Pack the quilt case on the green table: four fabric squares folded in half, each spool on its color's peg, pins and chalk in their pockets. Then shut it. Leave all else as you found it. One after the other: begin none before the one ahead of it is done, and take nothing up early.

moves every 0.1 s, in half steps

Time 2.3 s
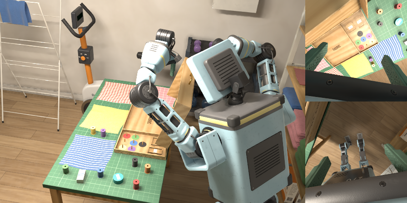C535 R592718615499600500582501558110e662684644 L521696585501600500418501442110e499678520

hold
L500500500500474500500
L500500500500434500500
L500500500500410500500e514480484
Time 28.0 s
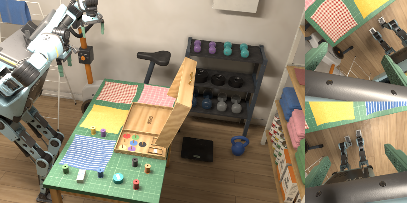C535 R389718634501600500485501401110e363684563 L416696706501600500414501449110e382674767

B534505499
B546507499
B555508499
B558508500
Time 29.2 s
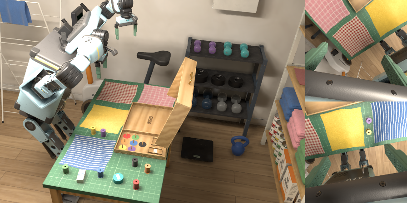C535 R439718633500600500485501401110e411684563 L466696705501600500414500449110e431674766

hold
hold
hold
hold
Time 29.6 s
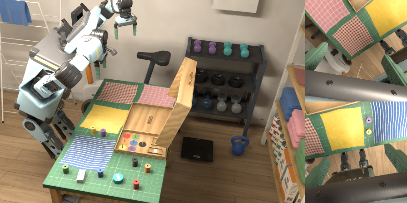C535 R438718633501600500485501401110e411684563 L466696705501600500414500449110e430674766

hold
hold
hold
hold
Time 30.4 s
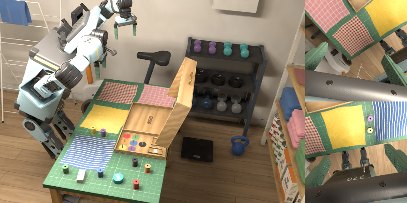C535 R438719635499600503484503401110e412684563 L466696705501600500414501449110e431674766

R490506525514502506500e501504497
R486506531516504510500e500500500
R483506537520504513500e503506496
R481504543523506515500e506508499
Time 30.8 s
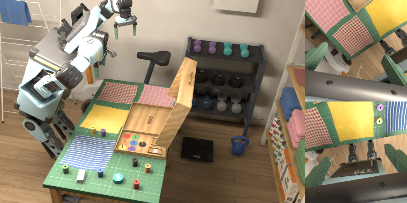C535 R435720642492599515481514403110e412685563 L466696705501600500414501449110e431674766

R479502548526508516500e506512495
R476498552529510519500e506512495
R473494555531510523500e506514495
R475488559533514526500e506514495
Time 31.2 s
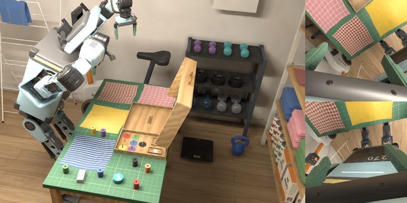C535 R430720653480591537472531409110e414688562 L466696705501600500414501449110e431674766

R476482561534516528500e508516494
R477472562535520532500e508516494
R480466563537522535500e508518494
R486460562537524540500e508518494
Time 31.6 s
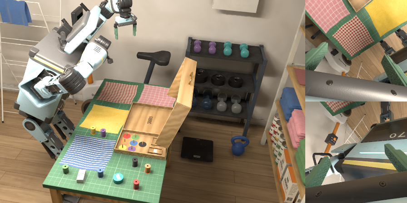C535 R425714667468571563450544425110e415691561 L466696705501600500414501449110e431674766

R495454558536528542500e508520494
R504448554536532547500e509524491
R515444548535534550500e509524491
R527444542534536552500e506518495
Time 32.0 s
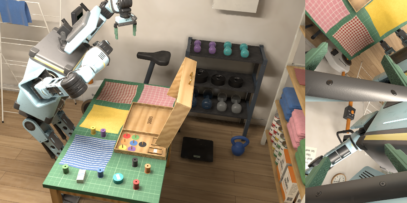C535 R425703679467539586421538452110e417695560 L466696705501600500414501449110e430674766

R541448538532538556500e508522494
R554452529529540559500e511526495
R566460521528542562500e510528493
R579472511524542564500e508526494
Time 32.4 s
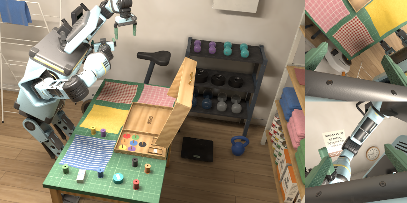C535 R437692686486506599401504485110e419700559 L466696705501600500414501449110e431674766

R588488502521544566500e507526492
R592502493519546566500e505524493
R593520486516546570500
R589536481514544575500
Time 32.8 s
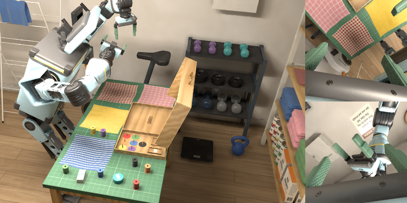C535 R457693684521493598412454515110e421706557 L466696705501600500414500449110e431674766

R579540479514542580500
R569550477513540582500
R557562475513540585500e510520502
R543576470511540582500e512528503
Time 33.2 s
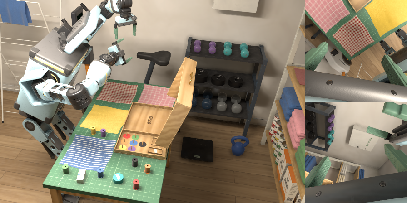C535 R472704679551506586464411528110e422710557 L466696705501600500414501449110e430674766

R532586465508540581500e510524502
R517594463505540578500e508520503
R503596461501540575500e509520505
R489594459497538572500e506514504
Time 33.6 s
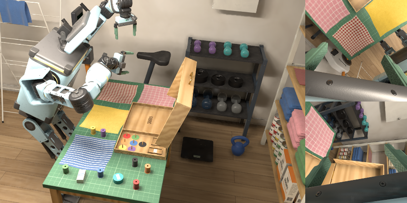C535 R476724670563537569529407524110e424715558 L466696705501600500414501449110e430674766

R475596459494536570500e507514505
R466590457490536563500e507514505
R456584455489534559500e506518504
R449574454487532555500e505518502
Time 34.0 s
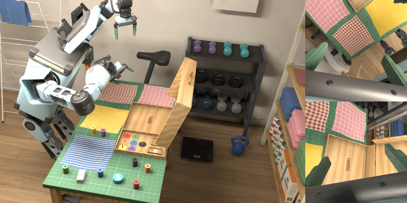C535 R468744661552569549574435513110e426719558 L466696705501600500414501449110e430674766

R444566454482528551500e506516504
R442558455481526547500e506514504
R442548455480524541500e504510505
R443540456480522536500e504510503
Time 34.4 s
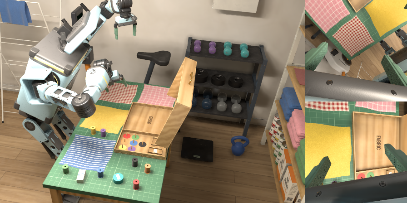C535 R456757650532590530594466502110e426723559 L466696705501600500414501449110e431674766

R446530457481518534500e504514503
R449526460481516529500e504512503
R456520464481514525500e504508503
R460514468482512522500e504506503
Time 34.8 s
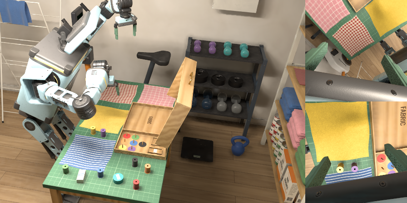C535 R444763642514598513599487492110e427725559 L466696705501600500414501449110e431674766

R464510471485510519500e503510501
R470506475487508515500e502506504
R477504480490506512500e501504502
R484502486491504509500e502504499
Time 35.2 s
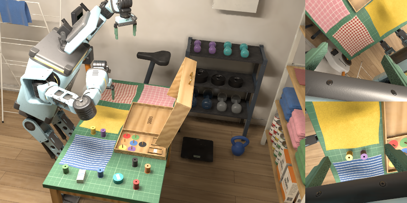C535 R438764636503600503599498486110e427726559 L466696705501600500414501449110e430674766

R488502490494502505500
R495502494
R498500496498500501500
hold
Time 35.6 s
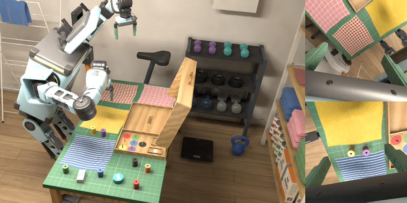C535 R436765634500600500599500485110e427727559 L466696705501600500414501449110e431674766

hold
L499506498500502500500
L487538486500510500500
L476572474500520500500
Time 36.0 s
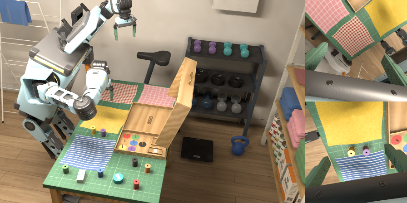C535 R436765634500600500599500485110e427727559 L465700704501600500412501452110e431675767

L472588469500526500500e528538517
L472588469500526500500e532540511
L472588469500524500500e527532505
L471586467501524502500e522526500
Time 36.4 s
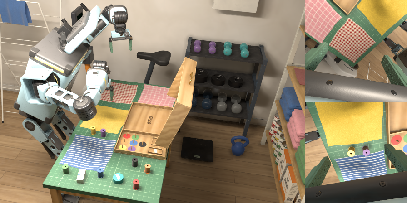C535 R436765634500600500599500485110e427727559 L458719697501600500405501470110e437683770

L471586467498526501500e522524496
L472588469498526501500e524526490
L472588469500526500500e526524485
L472586469501524502500e530526479
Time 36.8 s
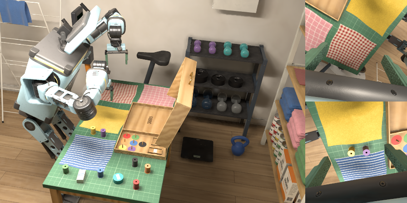C535 R436765634500600500599500485110e427727559 L452739691501600500401501489110e443688767

L471586467500524500500e530526474
L472588469500526500500e531528472
L472588469500526500500e532528465
L474580470498522501500e529528464
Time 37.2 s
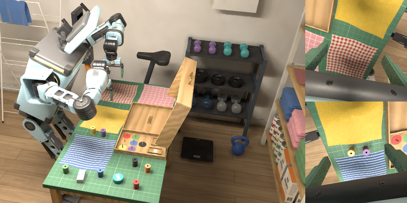C535 R436765634500600500599500485110e427726559 L446756685500600500400500506110e449694760

L482550482499514503500
L493516495
R498500501
hold
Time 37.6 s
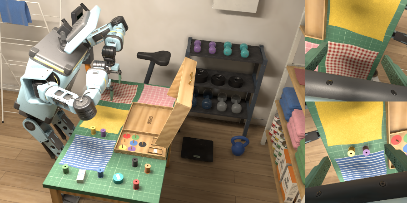C535 R436765634500600500599500485110e427726559 L443765681500600500401500515110e452697757

R500506500500500500487 L502504499500500500487
R496534497500502500500 L500534496
R493566495500504500475 L497566490500502500481
R492580493 L497580488499504498500
